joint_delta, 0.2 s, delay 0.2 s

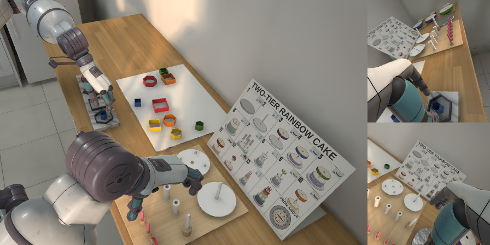R joints 131 100 -59 114 -85 87 -165, 518 -584 1127, 0 0 -100, 100 0 0, 119, tips 21 -14 152, 30 130 154, 6 130 155. L joints 142 46 -98 128 88 -48 20, 580 -21 936, 1 -4 -100, -41 91 -4, 25, tips 21 -26 153, 22 -88 155, 9 -55 88. Torso joints 281. Base. Camera 339 -887 1711, 42 58 -70, 84 -54 6

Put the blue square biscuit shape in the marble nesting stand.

R500499500499500500500500t500500500i500500500 L532467480436405445716498t500498500i500500500m500500504 B500500500
